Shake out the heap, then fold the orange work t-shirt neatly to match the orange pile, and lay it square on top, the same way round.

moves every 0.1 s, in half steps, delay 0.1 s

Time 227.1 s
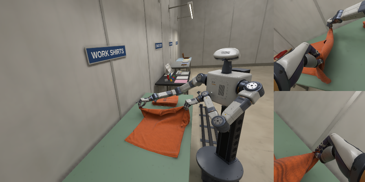C519 R488668586436576489425435487000t515532623i521545624m503543624r488547621l472587610e616648620 L606661535465592519593537496000t514459625i522449626m505449626r488453622l473451609e637652445

R519518508500506496500e522522494 L519526508502516498500e508502479
R519518508500506496500e521526490 L521524508500518498500
R519520508502506496500e521528486 L521524510500518496500
R517520508502504496500e519526486 L517524510500516496500
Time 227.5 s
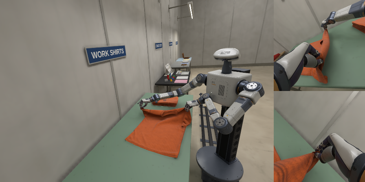C519 R492672587438578492423437490000t515531623i521545624m503543624r488547621l472587610e620653619 L610667537469592523592535485000t514459625i522449626m505449626r488453622l473451609e639652441

R513520511502504496500e517520488 L513526513500514496500
R507518515500504496500 L507526515500510496500
R500518518500504496500 L502524520500506496500
R496518520500504496500 L498524522499504494500
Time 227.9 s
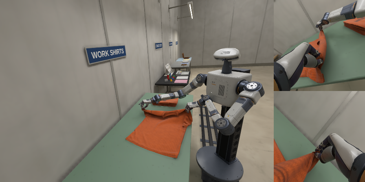C519 R494677590440580494421440492000t515531623i521545624m503543624r488547621l472587610e622655617 L613673541474593525592532477000t514459625i522449626m505449626r488453622l473451609e640653441

R496518520502504496500 L498526524497502494500
R496518518502502496500 L498526522497502494500
R496518518500502496500 L500524522499504494500
R496518518500502496500 L498524522499504494500
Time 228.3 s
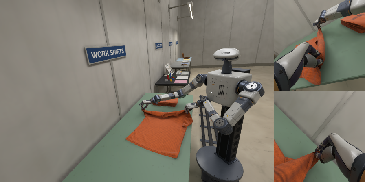C519 R494681594442581496419442494000t515531623i521545624m503543624r488547621l472587610e621654618 L612678545478594525593528475000t514459625i522449626m505449626r488453622l473451609e640654445

R496518518499504494500 L498524522498504496500
R494518521501504494500 L498524522498504496500
R496518520 L498524522499504494500e508514519
R496518518502502496500 L498526522499502494500e522526522
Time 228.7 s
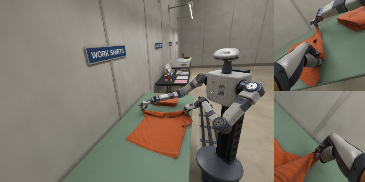C519 R493684598445584497417445495000t515531623i521545624m503543624r488547621l472587610e620653619 L612683550482595524593524472000t514459625i522449626m505449626r488453622l473451609e641656448

R496518518500504496500 L498524522498502496500e530534525
R496516518500504496500 L498524522498504496500e534534525
R498520520500502496500 L498526522499504494500e534534525
R496518520502502496500 L498526522499504494500e535532527
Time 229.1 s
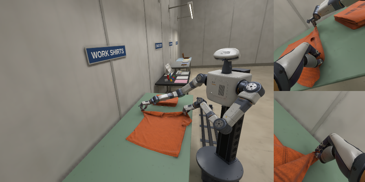C519 R492688602447585498415447497000t515531623i521545624m503543624r488547621l472587610e619651619 L612687554486596523593521470000t514459625i522449626m505449626r488453622l473451609e647663453

R496518520502504496500 L498524522e535530529
R495514514500502496500 L498518518498502496500e528522525
R497510510500502496500 L499514512e522514518
L499508506e513508509
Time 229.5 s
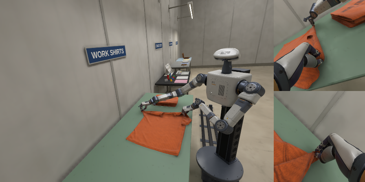C519 R491691605450586499414450498000t515531623i521545624m503543624r488547621l472587610e617650619 L611692558490597522593517468000t514459625i522449626m505449626r488453622l473451609e653667458

R500504502 L500504502
hold
hold
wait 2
L504498502
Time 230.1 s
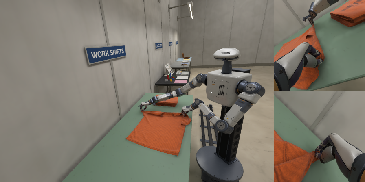C519 R491691606450587499413450499000t515531623i521545624m503543624r488547621l472587610e617650619 L611693558490597522593517468000t514459625i522449626m505449626r488453622l473451609e653668459

hold
hold
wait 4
Lt505467484i497520491m500511494r500499500
Lt503481491i498509496m499502497r499492501l498493502
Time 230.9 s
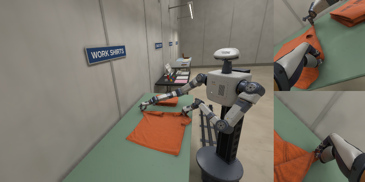C519 R491691606450587499413450499000t515531623i521545624m503543624r488547621l472587610e617650619 L612692558490597522593517468000t514458625i522448626m504449626r488452622l473451609e654668459

Lt501506499i499490500m500489500r499480501l498485502
Lt501522500i500481500m501479499r500477501l500477500
Lt502525500i499479499r501485500l501484499
Li500484499m500487499r501492499
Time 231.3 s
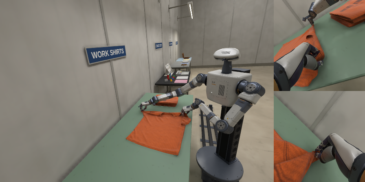C519 R491691606450587499413450499000t515532623i521545624m503543624r488547621l472587610e617650619 L612692559490597522593517468034t515478624i521429626m504429625r487430623l472429610e654668459

Lt500506500i500494499r500494499l501493499
hold
hold
Ll500499500
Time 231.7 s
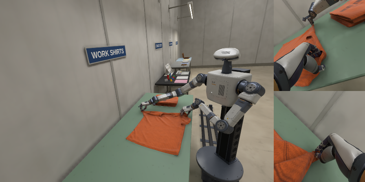C519 R491691606450587499413450499000t515532623i521545624m503543624r488547621l472587610e617650619 L612692558490597522593517468040t515481624i521426625m504426625r487425622l473423609e654668459

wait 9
L500492500
L500484500
L498474502
L498468502
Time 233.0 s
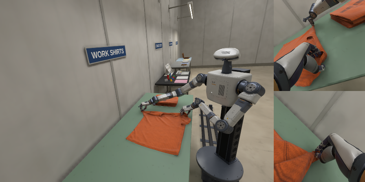C519 R491691606450587499413450499000t515532623i521545624m503543624r488547621l472587610e617650619 L612689559490597522593517468040t515481624i521426625m504426625r487425622l473423609e653668459

L498464500
L498464500
L500464500
L500464500e482488506
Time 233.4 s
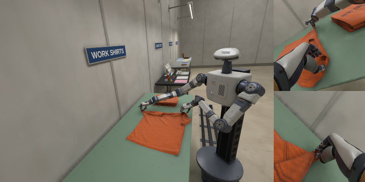C519 R491691606450587499413450499000t515532623i521545624m503543624r488547621l472587610e617650619 L612682559490597522593517468040t515481624i521426625m504426625r487425622l473423609e651666461

L498464500
L496464500
L492460497498502498500
L481458490e461468496
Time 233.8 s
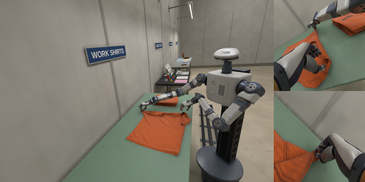C519 R491691606450587499413450499000t515532623i521545624m503543624r488547621l472587610e617650619 L611675558490597522593517468040t515481624i521426625m504426625r487425622l473423609e647664463

L466454481496502498500e436442482
L453450474494502497500e423422473
L449446471492502497500e423412469
L449446471492502497500e431406468
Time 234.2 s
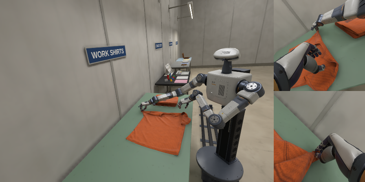C519 R491692606450587499413450499000t515532623i521545624m503543624r488547621l472587610e617650619 L602663553492598517593514466040t515481624i521426625m504426625r487425622l473423609e634650458

L449446471492502497500e439402468
L449446471491502495500e447398467
L449448471491502495500e453394468
L447448469492502497500e461392471
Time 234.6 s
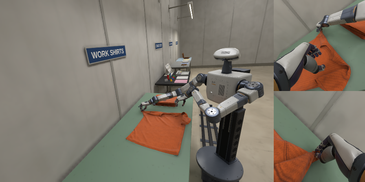C519 R491691606450587499413450499000t515532623i521545624m503543624r488547621l472587610e617650619 L593654547495599512593509464040t515481624i521426625m504426625r487425622l473423609e622629451

L449446471492504497500e471396471
L449446471492504497500e479396472
L449446471492502497500e486394475
L447448469492502497500e492394479
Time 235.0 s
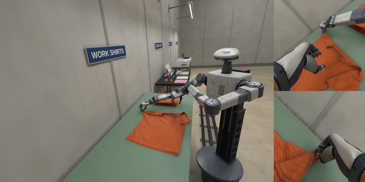C519 R491691606450587499413450499000t515532623i521545624m503543624r488547621l472587610e617650619 L582643541497600506592505461040t515481624i521426625m504426625r487425622l473423609e617608446

Re500502500 L449448471492502497500e499396486
L451448472494502497500e503406490
L460456478494502499500e504432498
L470470483496502498500e504456500
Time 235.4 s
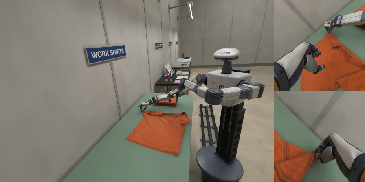C519 R491691606450587499413450499000t515532623i521545624m503543624r488547621l472587610e617650619 L573633535500600501592501460040t515481624i521426625m504426625r487425622l473423609e617589444

L485486491
hold
L500500500
hold
Rt503526490
Rt503522492i498490494m501499498r499504501l500502499
Rt501506498i500507501m500514502r499512502l501494501
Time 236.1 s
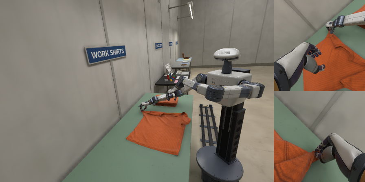C519 R491691606450587499413450499000t515532623i521545624m503543624r488547621l472588610e617650619 L571631534500600500591500459040t515481624i521426625m504426625r487425622l473423609e618587444

Rt500490501i501526503m499527502r498526501l500492501
Rt500483502i499527501m500528503r500523500l501491500
Rt500482502i499522500m501517500r499517499l500500498
Rm501510499r501507499
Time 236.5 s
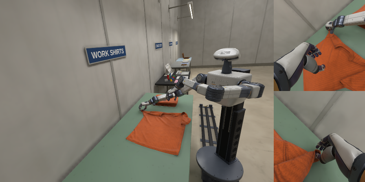C519 R491691606450587499413450499038t515520624i522573626m503572626r487573622l473576611e617650619 L571631534500600500591500459040t515481624i521426625m504426625r487425622l473423609e618587444

Rt500494500r501505500l500503498
Rl500501499
Rt500496500
hold
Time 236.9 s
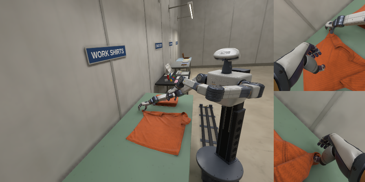C519 R491691606450587499413450499046t515516624i521577626m504577625r488577622l473579609e617650619 L571631534500600500591500459040t515481624i521426625m504426625r487425622l473423609e618587444

hold
Rt499496501
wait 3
Rt500497500
Rt500498500
hold
R500498500 L498498496500498500500
R502490500 L493496489
R502476500 L490492477500496500500
R504464500t501500500 L487488467500494500500
